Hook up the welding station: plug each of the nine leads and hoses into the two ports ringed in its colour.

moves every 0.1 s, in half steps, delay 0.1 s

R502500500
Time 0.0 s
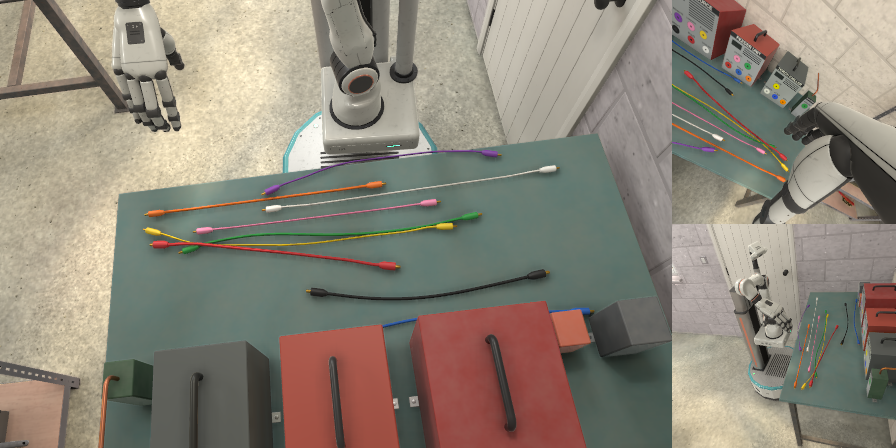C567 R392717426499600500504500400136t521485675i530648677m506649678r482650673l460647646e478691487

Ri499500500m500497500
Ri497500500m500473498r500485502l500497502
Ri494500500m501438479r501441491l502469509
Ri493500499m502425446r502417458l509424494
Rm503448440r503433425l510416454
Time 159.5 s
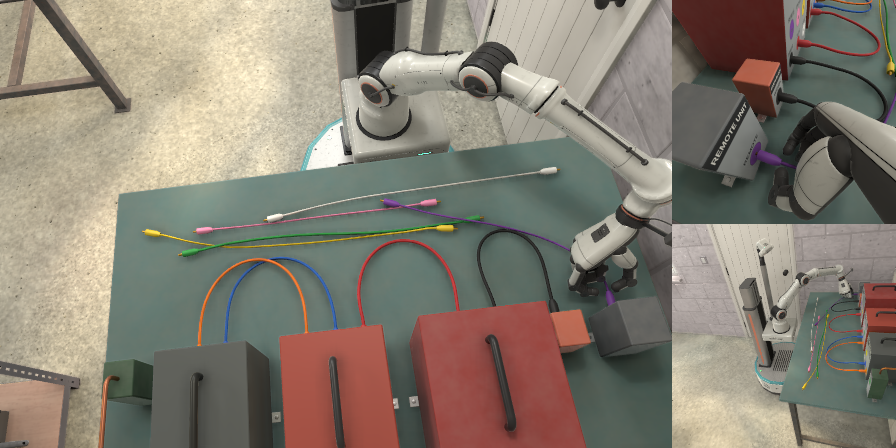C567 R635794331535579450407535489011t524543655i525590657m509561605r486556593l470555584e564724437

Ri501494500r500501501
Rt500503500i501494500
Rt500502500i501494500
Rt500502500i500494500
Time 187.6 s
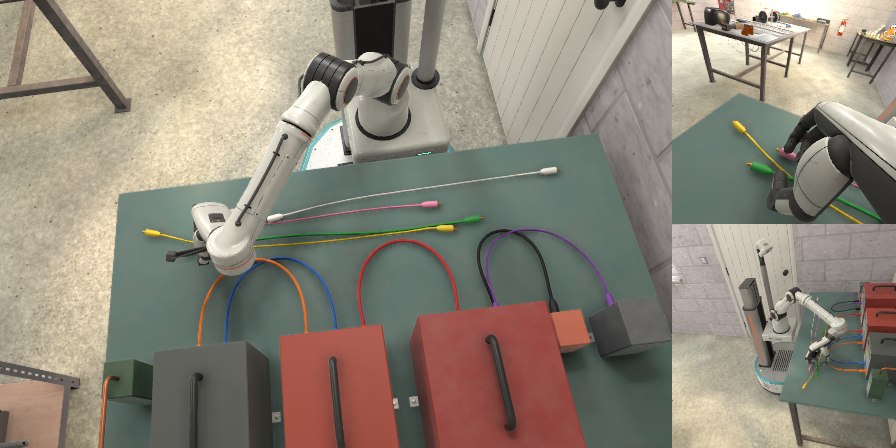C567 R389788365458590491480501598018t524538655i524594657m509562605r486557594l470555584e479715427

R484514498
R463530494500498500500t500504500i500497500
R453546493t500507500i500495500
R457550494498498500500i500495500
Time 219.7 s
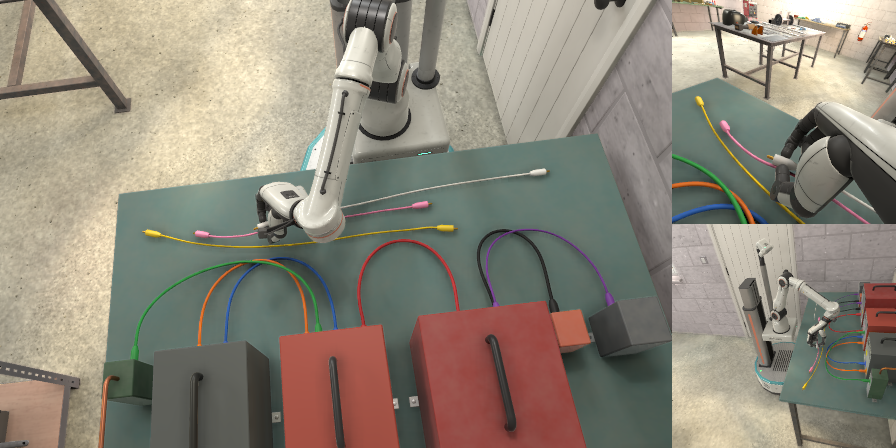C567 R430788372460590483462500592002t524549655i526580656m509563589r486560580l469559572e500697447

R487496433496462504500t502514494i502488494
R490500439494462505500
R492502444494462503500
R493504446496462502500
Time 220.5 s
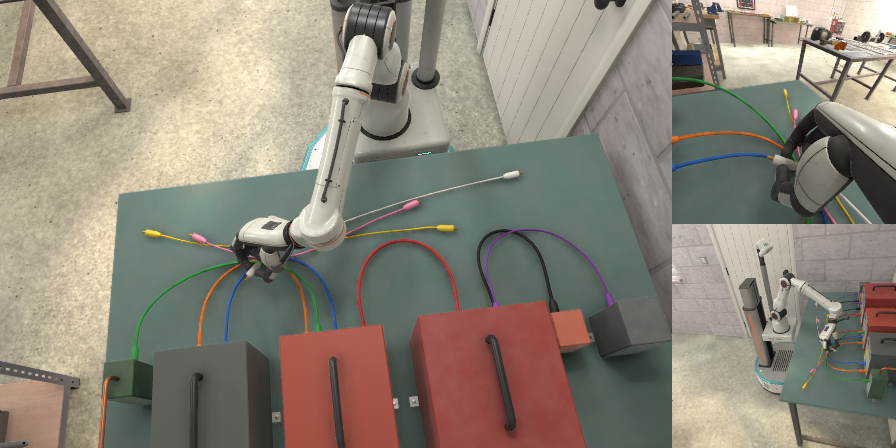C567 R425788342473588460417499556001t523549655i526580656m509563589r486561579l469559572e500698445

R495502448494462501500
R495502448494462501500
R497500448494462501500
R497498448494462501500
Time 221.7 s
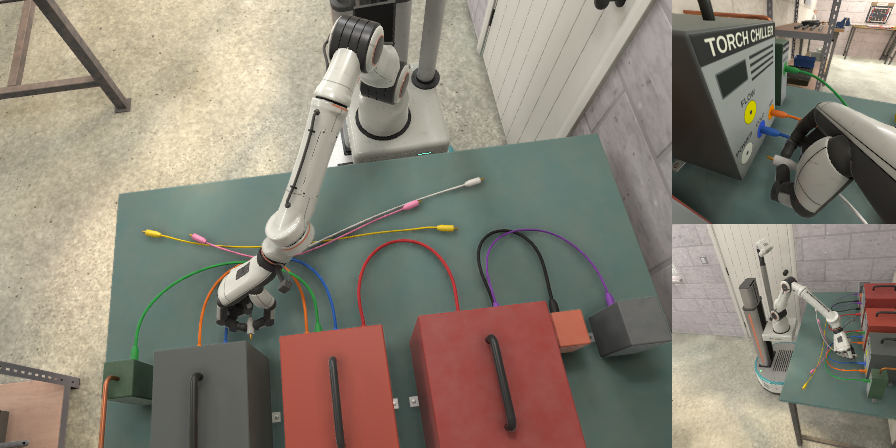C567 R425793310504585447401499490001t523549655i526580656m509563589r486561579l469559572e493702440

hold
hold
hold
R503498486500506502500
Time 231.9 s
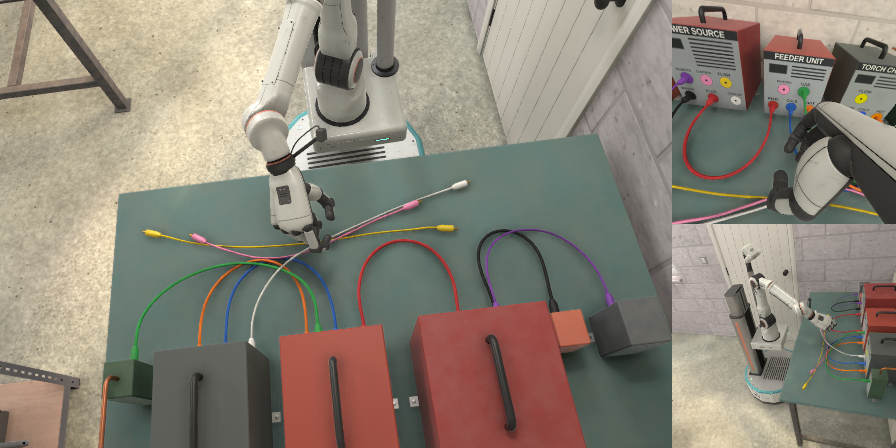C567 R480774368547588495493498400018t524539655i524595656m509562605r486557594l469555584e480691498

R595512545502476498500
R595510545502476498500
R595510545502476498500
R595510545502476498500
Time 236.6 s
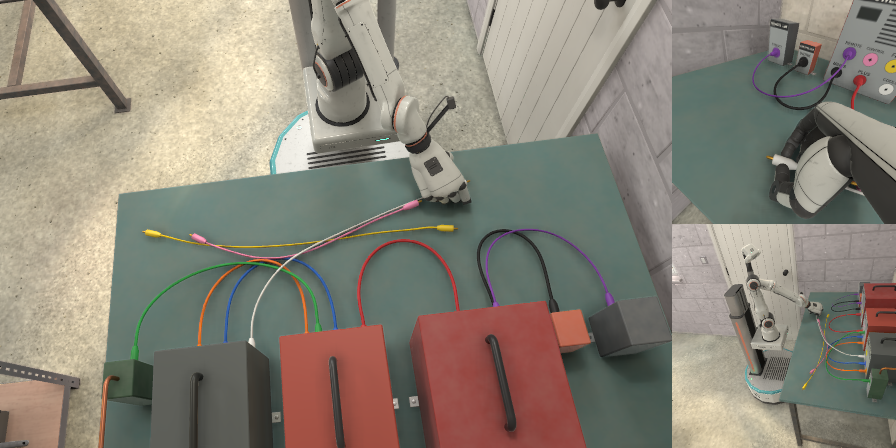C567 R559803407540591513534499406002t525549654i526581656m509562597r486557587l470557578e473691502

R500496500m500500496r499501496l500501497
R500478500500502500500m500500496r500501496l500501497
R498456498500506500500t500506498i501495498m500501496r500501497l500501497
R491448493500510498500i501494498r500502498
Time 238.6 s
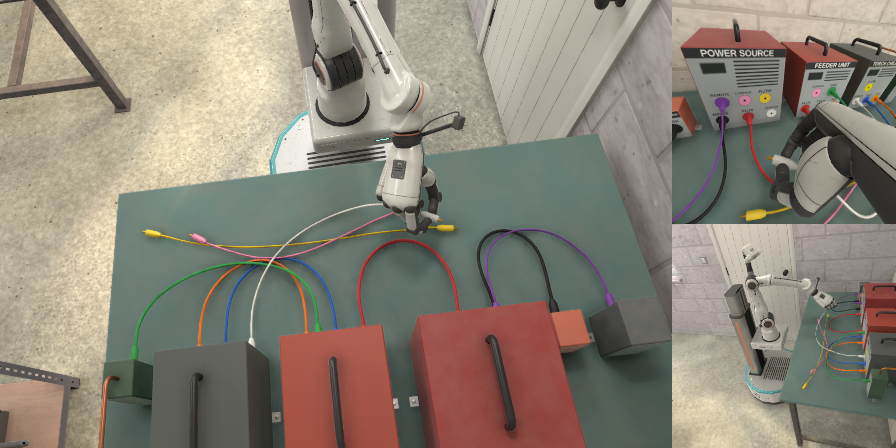C567 R531766366542587475449500414002t525549654i526581656m509564589r485561580l469559572e473691504

R455488434498538500500
R455496436498540500500
R458504438498540500500
R462516441498538500500
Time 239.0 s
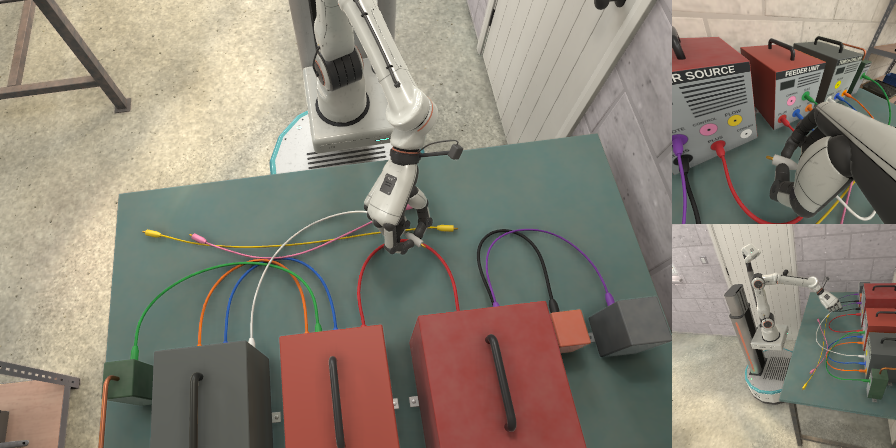C567 R521763351534586463427500432002t525549654i526581656m509564589r485561580l469559572e479691493

R462526443498538500500
R465542449496538500500
R469560453496538500500
R482578458498538500500
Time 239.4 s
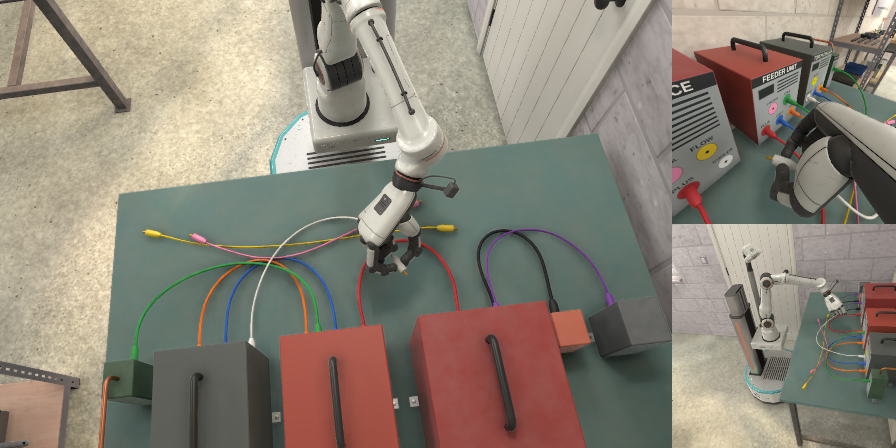C567 R513768338523586454411500455002t525549654i526581656m509564589r485561580l469559572e485692478

R498588458498538500500
R528582459498534500500
R554570460498528500500
R565550467498520500500
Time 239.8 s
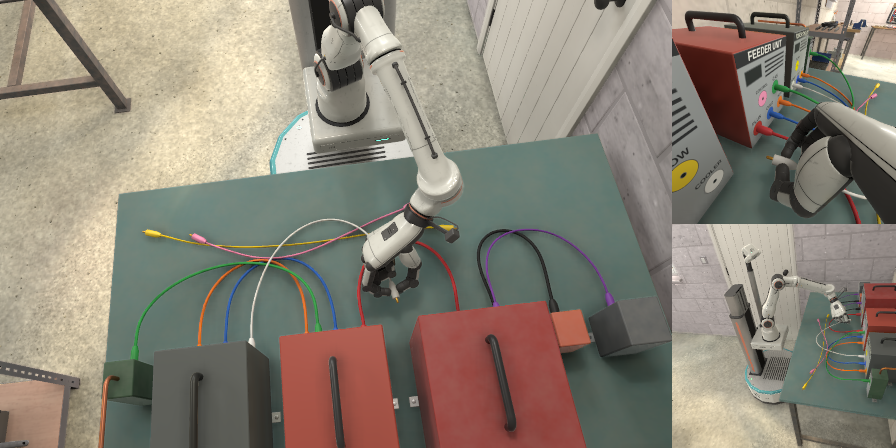C567 R512785328510585448402500481002t525549654i526581656m509564589r485561580l469559572e495699459

R560530476498512500500
R547514483
R531508489498502500500
R514502495
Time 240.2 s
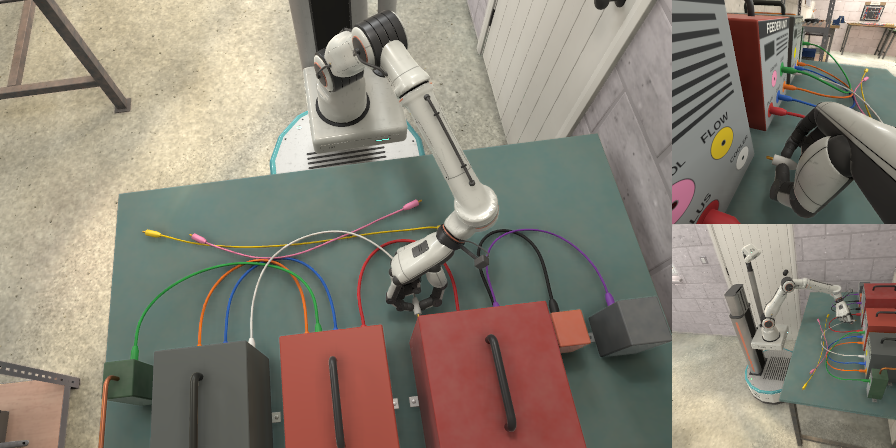C567 R526794321504584446400500492002t525549654i526581656m509564589r485561580l469559572e507710446

Rt502510496i502491496
Rt501508496i501492496
Rt501505498i501496498r500501499
R498498502500500498500
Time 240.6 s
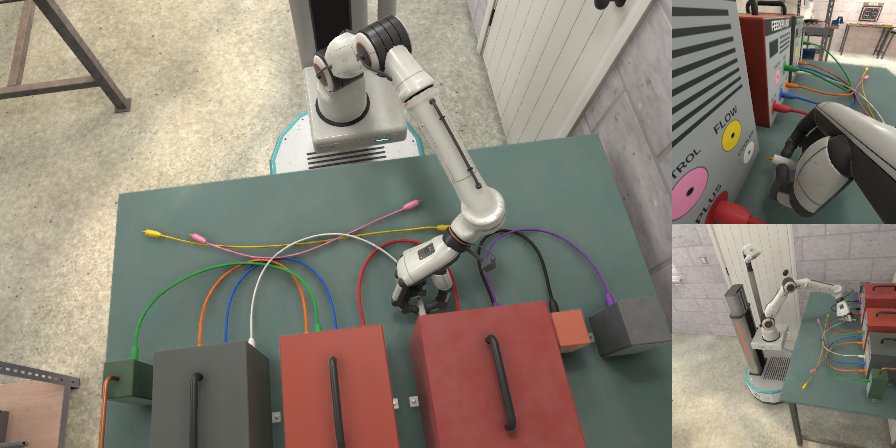C567 R527794321504584446400500493002t525549654i526581656m509564589r485561580l469559572e507710446

hold
R499498492i501495498
R502496476502502500500
R503498466
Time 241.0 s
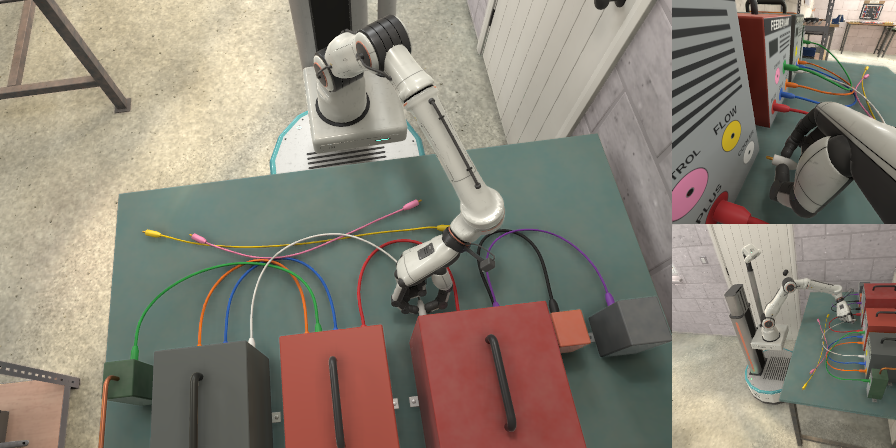C567 R527794319504584446400500493002t525549654i526581657m509564589r486562579l469559572e508712444

R501500470500502498500i501494497
R500498480t501507497i501493496
R499496490t501508497i501492496
R499498494t501505498i500495498
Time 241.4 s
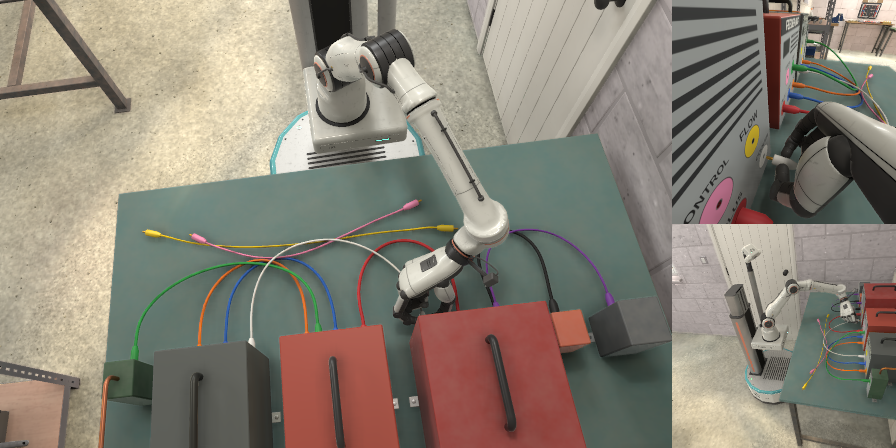C567 R528794313504584446400501494002t525549654i526581656m509564589r486562579l469559572e509715440

R500498496
R500498496i501495498
R498496496
R498496496
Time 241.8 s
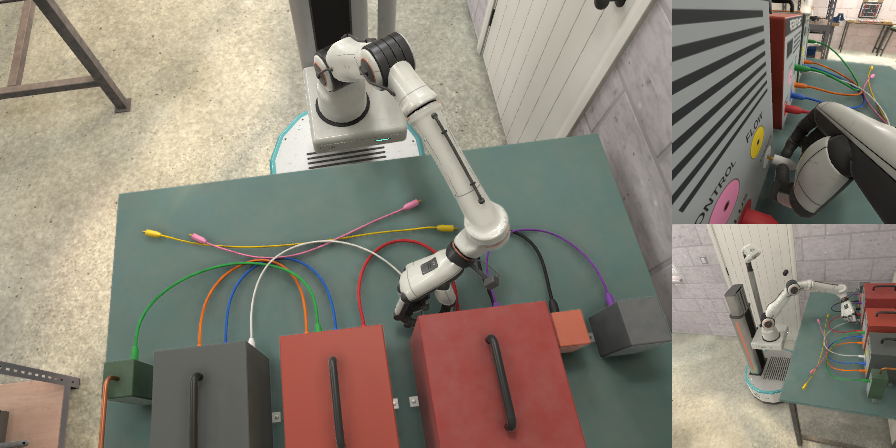C567 R528794312504584446400501494002t525549654i526581657m509564589r486562579l469559572e509716440

R500494498i501494497
R500492498t502507497i501493496
R500488496t502508497i502492496
Rt502509497i502491496
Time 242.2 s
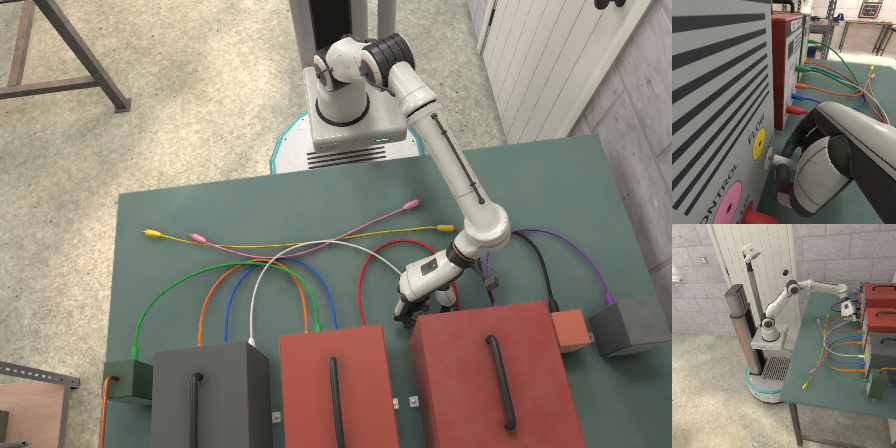C567 R528793312504584446400501494002t525549654i526581657m509564589r486562579l469559572e509716439

R500494498t502510496i502490495
Rt502511495i502488494
hold
Rt502511495
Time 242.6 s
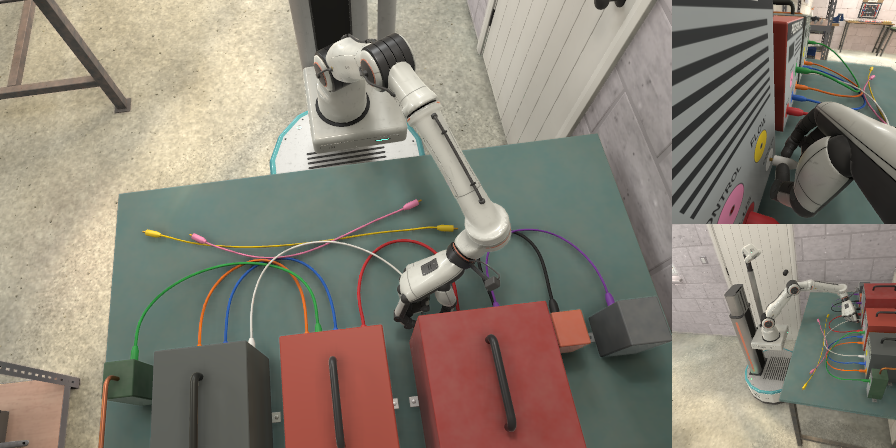C567 R528793311504584446400501494002t525550654i526581657m509564589r486562579l469559572e509716439

R500494498t503515493i503484492
R501494492t503516493
R503496490i503483491
R503496488t503516493
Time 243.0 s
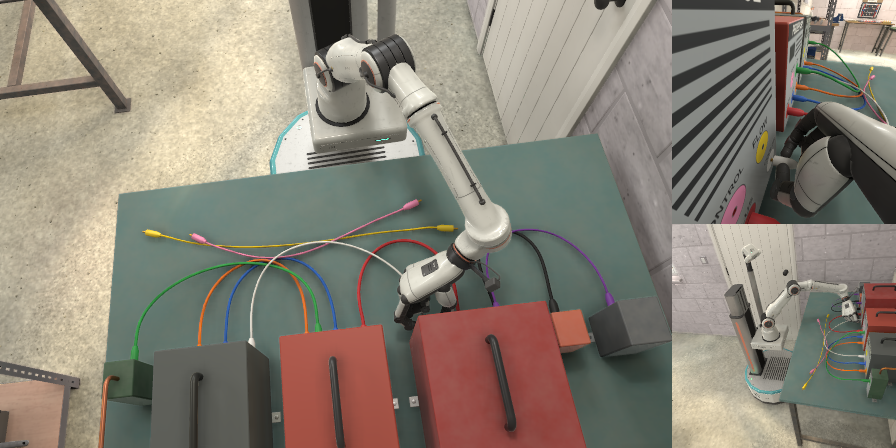C567 R528792311504584446400501495001t524550654i527581657m509564589r486562579l469559572e509717439

R505496485
R504496483
R505496485
hold
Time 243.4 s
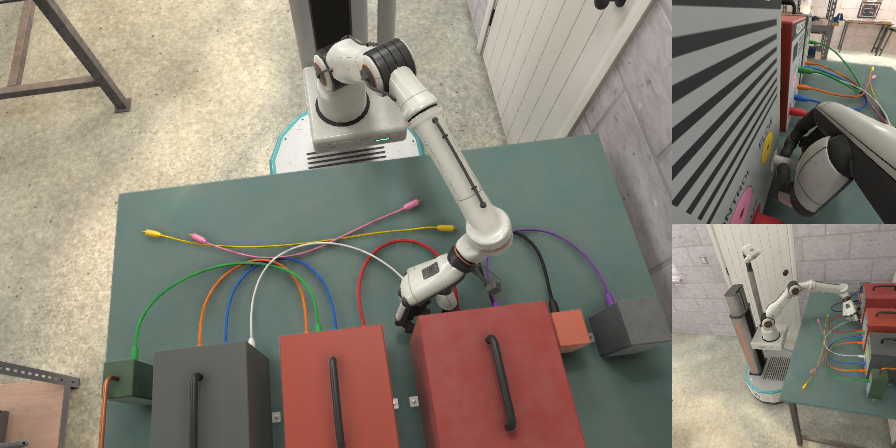C567 R528793309504584447400501495000t523551654i527581657m509564589r486562579l469559572e510718437

hold
R501494494
R500496500
R498496504
R497496506
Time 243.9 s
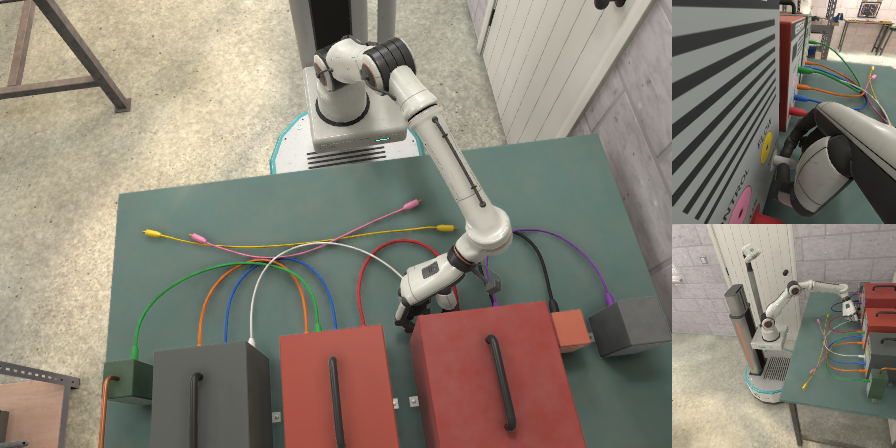C567 R528793309504584446400501495001t524551654i527581657m509564589r486562579l469559572e510718438

R497496506t502516492
hold
hold
R498494504t501509496i501491496
Rt501500500i500499500
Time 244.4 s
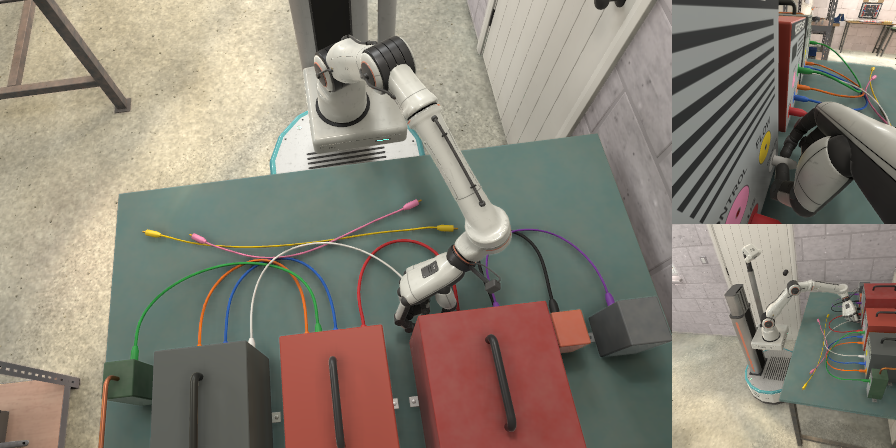C567 R528792310504584446400501494001t525550655i527580657m509564589r486562579l469559572e509717438

R498494504t500499500i500501500
Rt500499499i500501499
Rt500499499i500502499
Rt500498499i500502499
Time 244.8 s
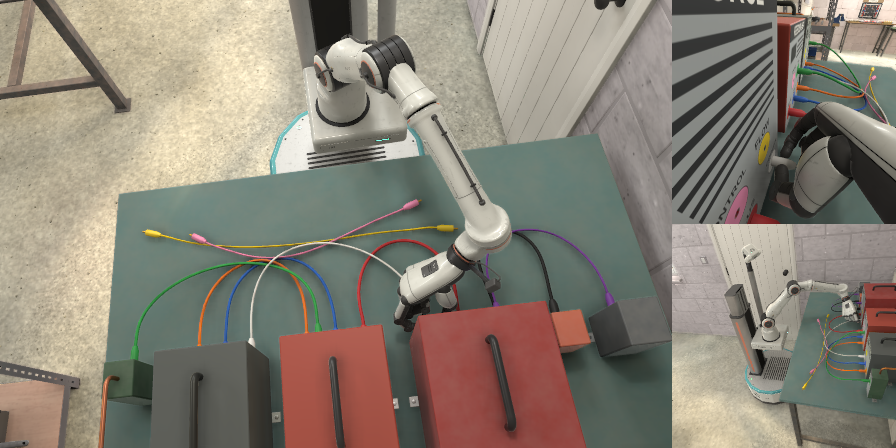C567 R528792310504584446400501494004t525548655i527582657m509564589r486562579l469559572e509717439

Rt500493500i499508500m500498506r500497504l501498504
Rt499495500i498507500m500497510r500498504l500498504
Rm500498511r500497509l501497508
R496498502m499500509r500499506
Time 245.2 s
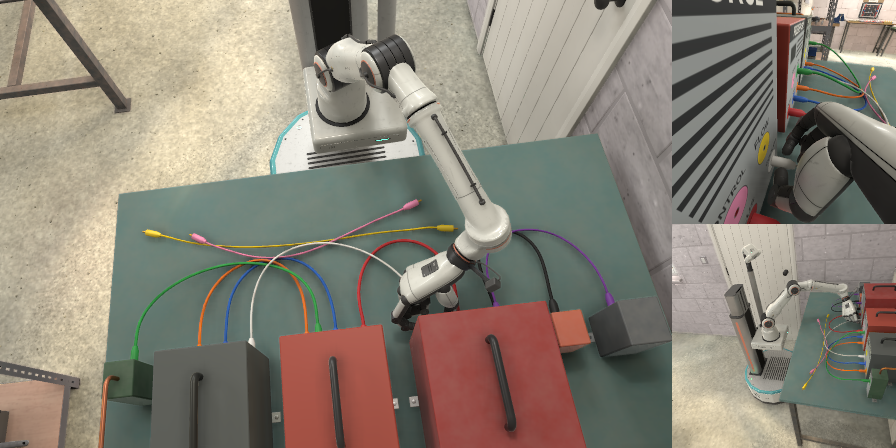C567 R528792310504584446400501494012t525542654i526590657m509561597r486559584l469557576e509717439

Rt500501500m499501506l501500504
Rr500500503l501500502
Rm500500502r500500503l500500503
Rr500500503
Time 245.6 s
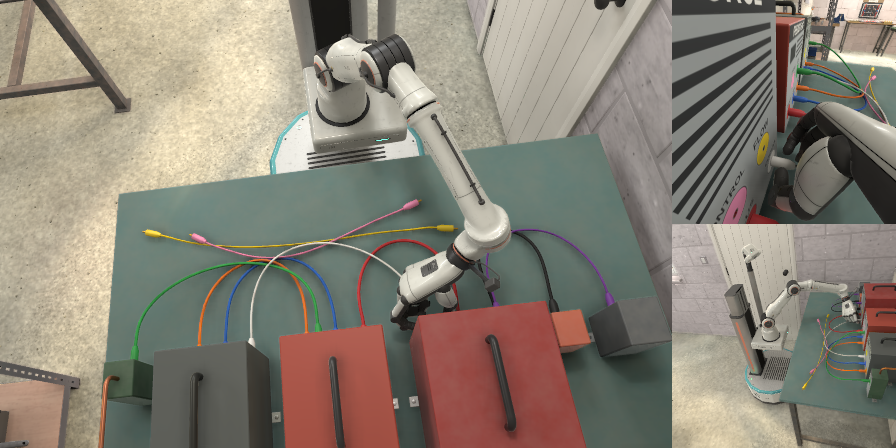C567 R528792310504584446400501494012t524543654i525591657m509562604r486558590l470556582e509716439

R499488508500498500500i499500499r500500502l500500502
R496470517500494500500r500499502l501500501
R494448525502486496500
R491438531503478490500
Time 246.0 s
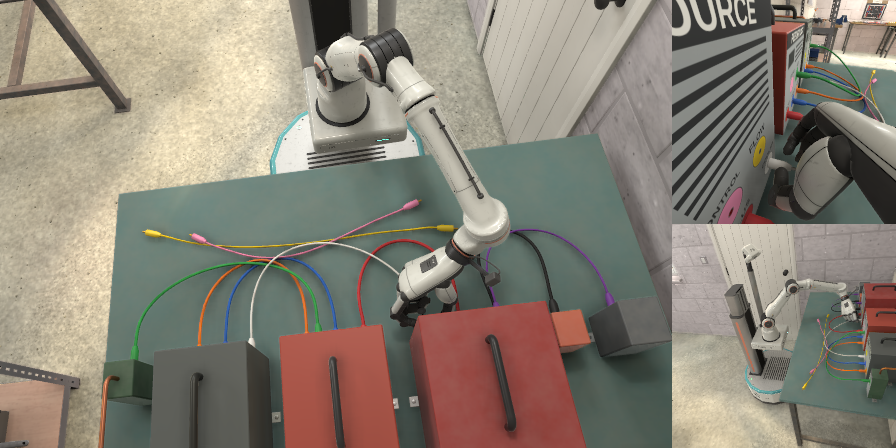C567 R528788312506584447400501491012t524543654i525591656m509561605r486557593l470556584e508714441

R489434531505472485500t500495500i500504500
R491436529506470483500
R491440529508468483500
R489446531509468485500
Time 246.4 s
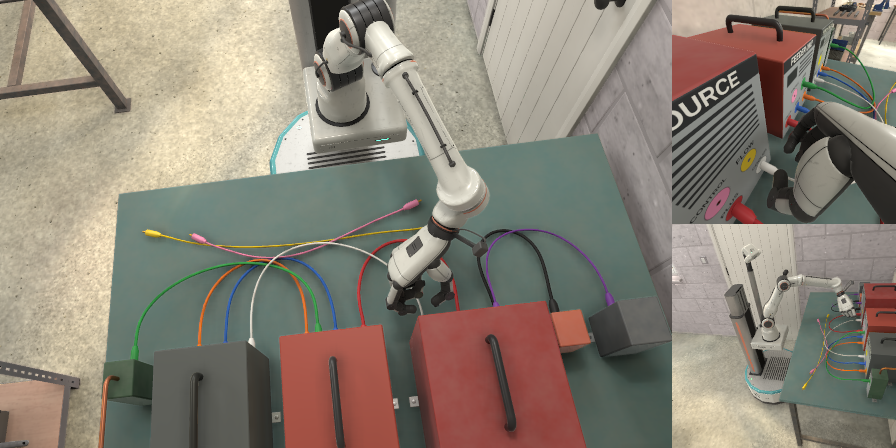C567 R527775319526584453405512470018t524539654i525594656m509562605r486557594l470556584e498703454

R489454535509466487500
R490462537509466489500
R488470541507466491500
R488476545505464493500
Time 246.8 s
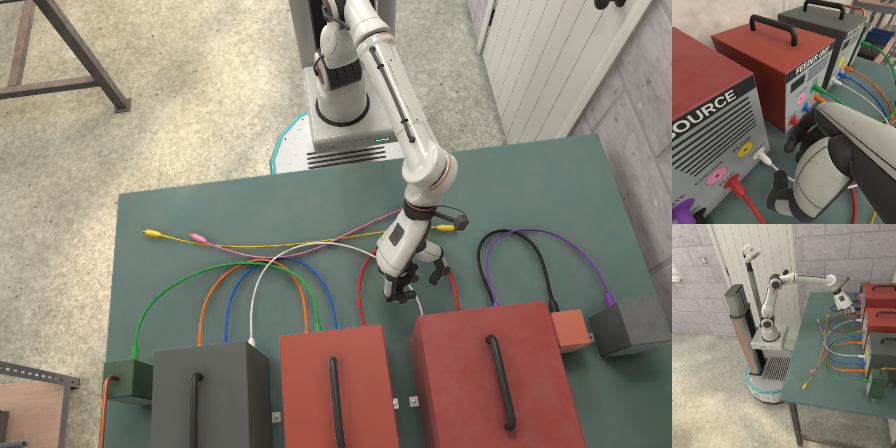C567 R526765329545584469419523446019t524538654i525595656m509562605r486557594l470556584e488695467

R489480547504462498500
R489486549504464500500
R487492552504464500500
R487496554502464500500
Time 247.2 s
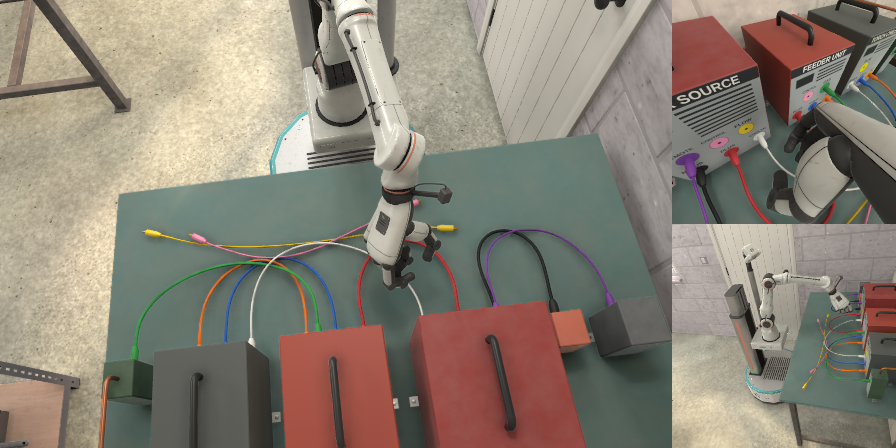C567 R525763340552584485437525426019t524538654i525595656m509562605r486557594l470556584e483692477

R487496554502462502500
R489498553502462502500
R489498553502464502500
R489500553502464502500
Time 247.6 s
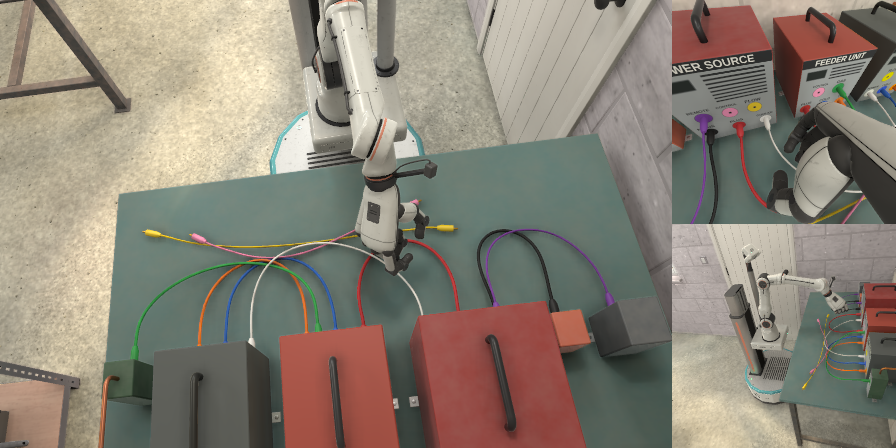C567 R522762352552585500460525412019t524538654i525595656m509562605r486557594l470556584e480691485

R489498551502462502500
R489498551502462502500
R489500553500464502500
R491504551500464502500
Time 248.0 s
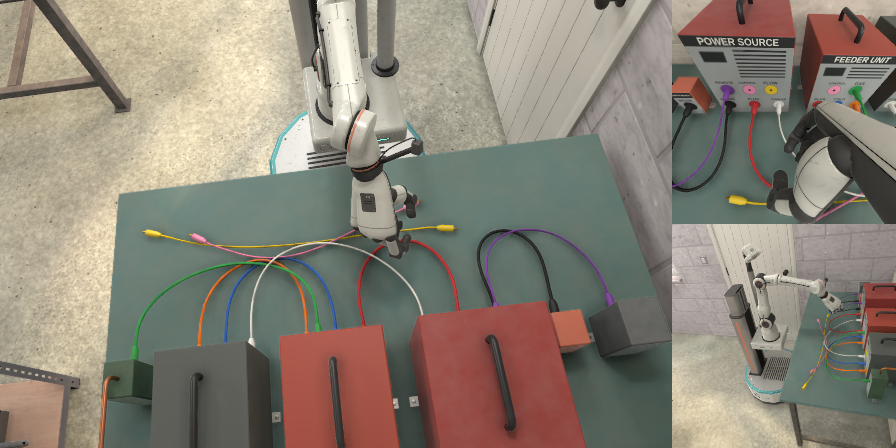C567 R520762363549586513482525405019t524538654i525595656m509562605r486557594l470556584e479691489

R491508549498462502500
R491514547496462502500
R493518547494464501500
R492524543492466499500
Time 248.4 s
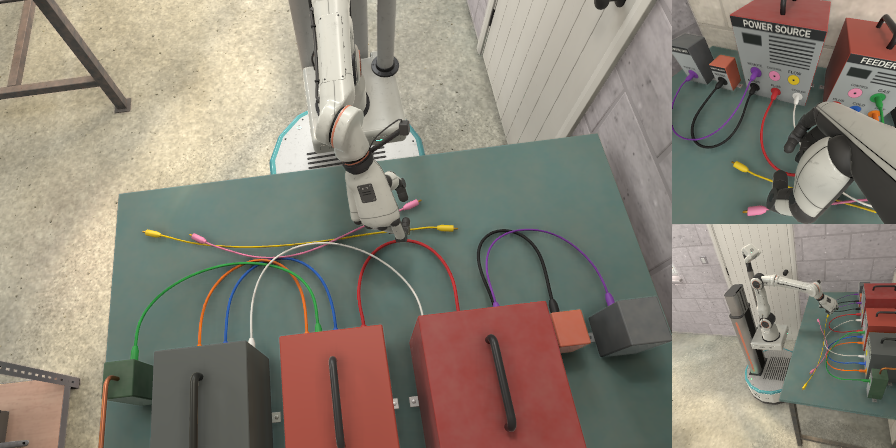C567 R518765374542588523508521403019t524538654i525595656m509562605r486557594l470556584e478691494

R492532539488466499500
R493540535486466497500
R495548533485468495500
R495552529483470496500
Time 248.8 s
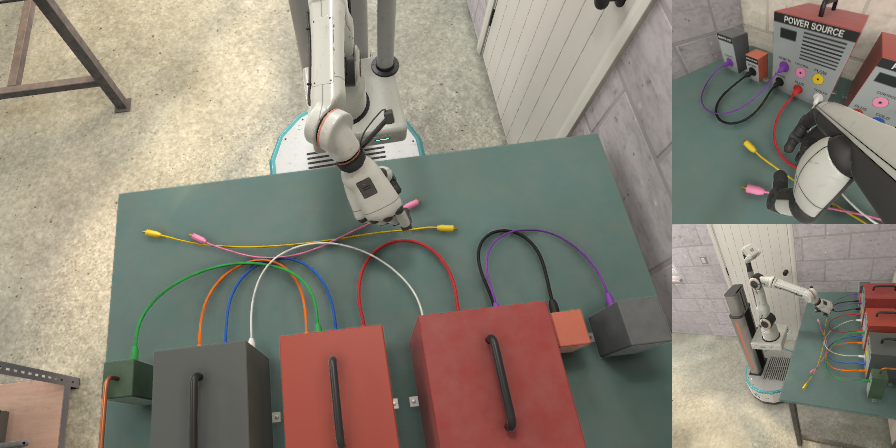C567 R517775383537590524536510407019t524538654i525595656m509562605r486557594l470556584e478691497

R494552525485474495500
R496552520487476495500
R497546514492482497500
R497538508496490498500
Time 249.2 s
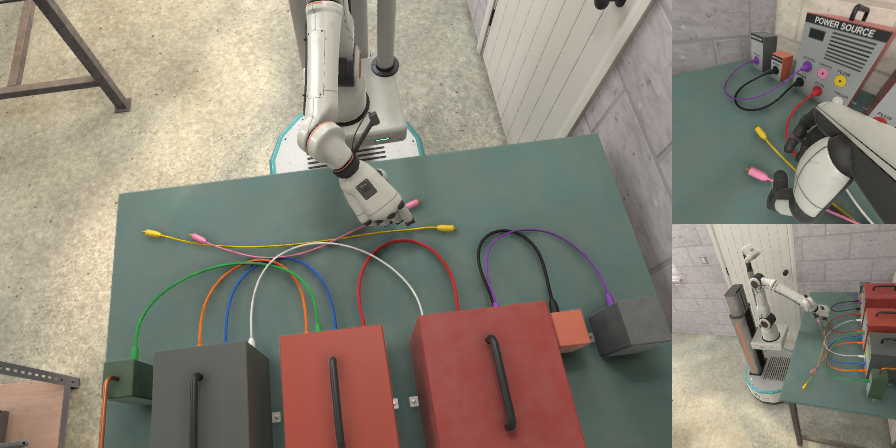C567 R516785387535591522551501414019t524538654i525595656m509562605r486557594l470556584e478691496

R498524502500496498500
R498510500500498500500
hold
hold
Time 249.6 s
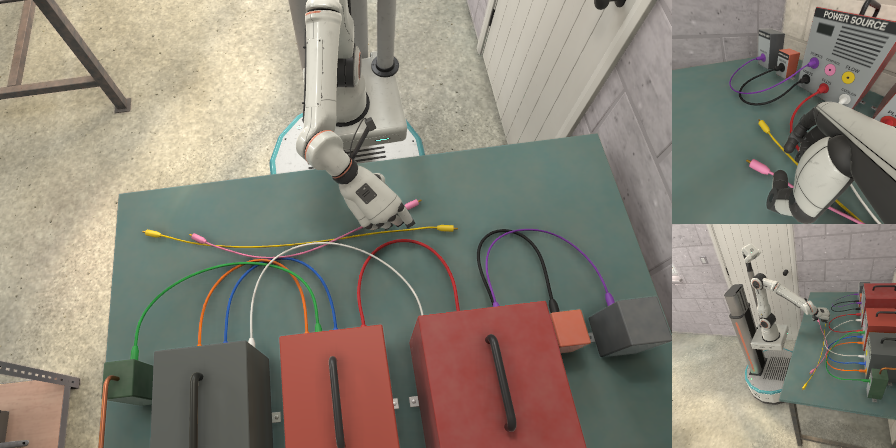C567 R516789387535591522554499416019t524538654i525595656m509562605r486557594l470556584e478691492

hold
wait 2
R502498502
hold
R500498500
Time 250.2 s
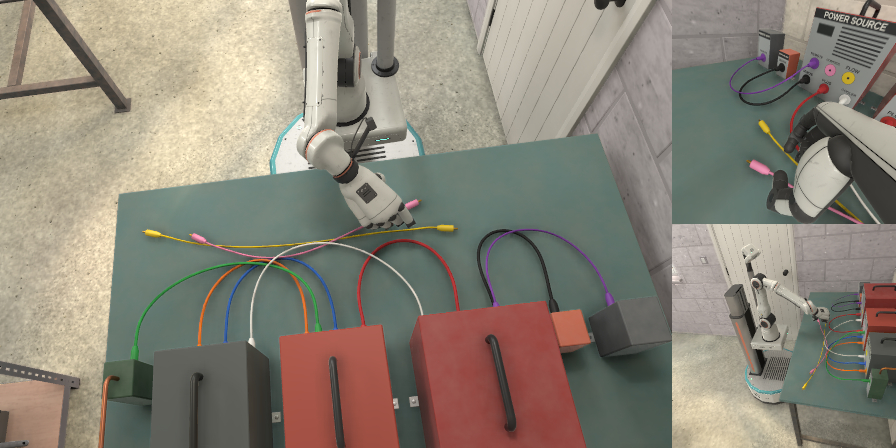C567 R516789388535591522554499416019t524538654i525595656m509562605r486557594l470556584e478691493

hold
hold
R513514513500506500500
R530530523500514500500t500506500i500498500
R539544530500516500500t500508500i500492500
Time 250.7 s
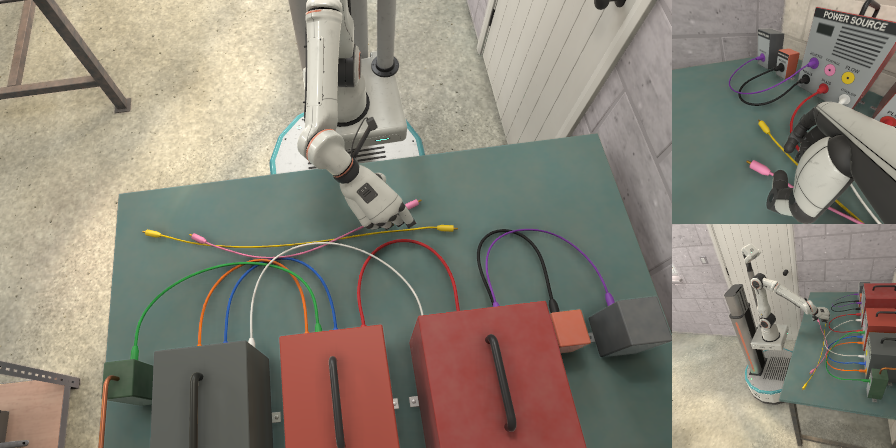C567 R518791389536591521551500414018t524538654i525595656m509562605r486557594l470556584e478691495

R537550528500516498500i501490500
R524548520500512498500t500502500i500495500
R511540509i500496500
R502520502t500500501
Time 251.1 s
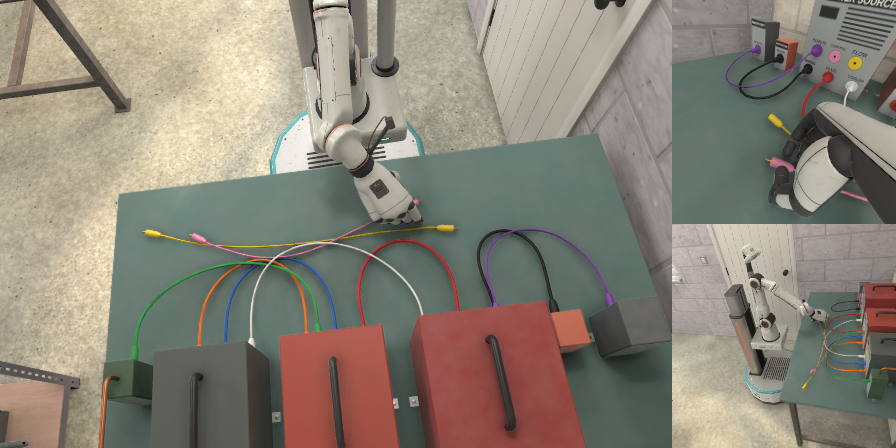C567 R525800393538591518543500410007t524546654i525586657m509561605r486557594l470556584e478691497

R500506502t500502500
Rt500499500
Rt500504498i501495498m500500498r500500498l500500499
Rt501509497i502490496m500500495r500500496l501500496
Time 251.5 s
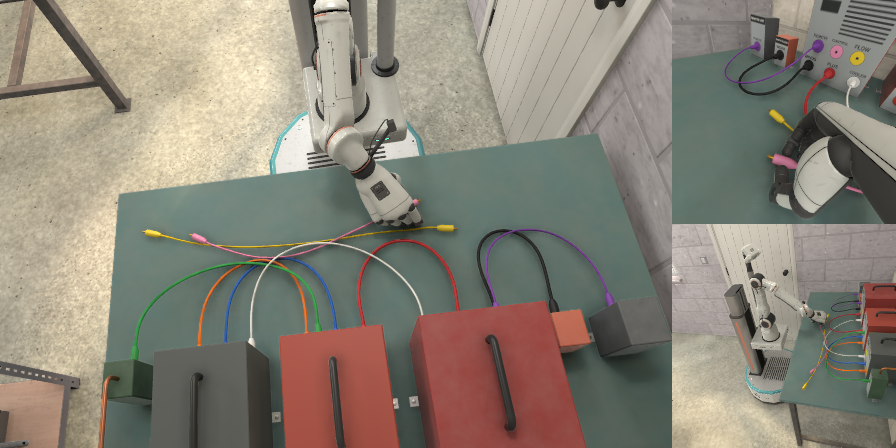C567 R525803393538591517543499410006t525546655i525585657m509561605r486557594l470556584e478691496

Rt501510496i502490495r500500496
Rt500504498i500496498m500500495r500500496l501501496
Rt500503499i500497499m500500496r500500496l501501496
Rm500500496r500501496
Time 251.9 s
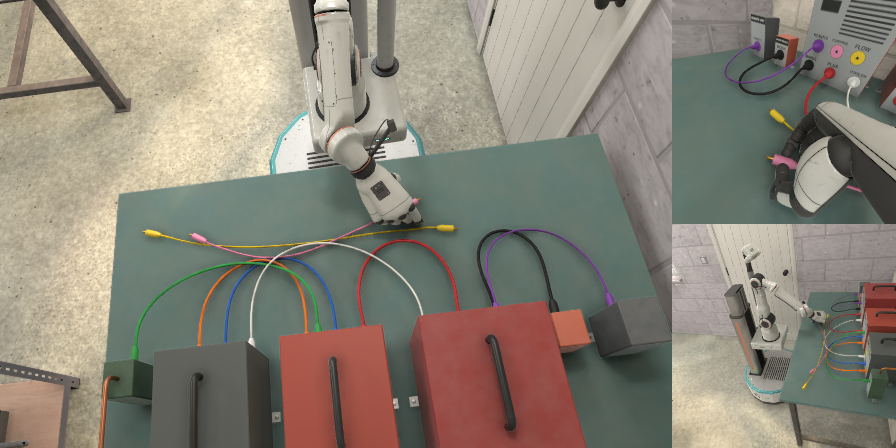C567 R526803393538591518543499410001t525549653i526581655m509561600r486557589l470556580e478691496

Rt501504499i501496499m500500496r500501496l500501497
R498496500t501505499m500500496r500501496l500501497
R502480502i501495498m500500496r500501496l500501497
R511460507500498500500m500501496r499501497l500501497
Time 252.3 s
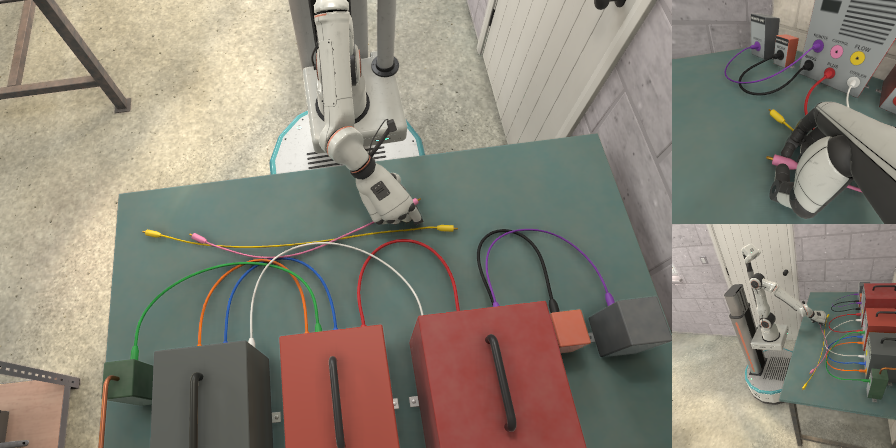C567 R525803393538591517543499410001t525549654i526582656m509561594r486558584l470558576e478691496

R532450519500494500500
R554450533500492500500t501506497i501493497m500502498r499502498l500501498
R573454543500488500500t500507497i501492497l500501499
R581458548500488500500t501509496i502491496r500502499
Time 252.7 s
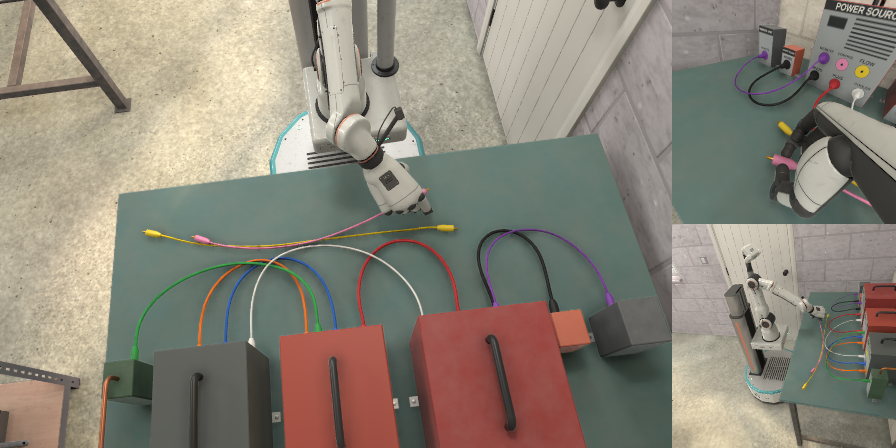C567 R532794397538591519546499411002t525549654i526581656m509563590r486559580l469559573e477691504

R583462548500490498500t501510496i502491495
R585464546502492496500t502511496i502490495
R582460532502504496500t501511495i501489494
R576458517502516496500
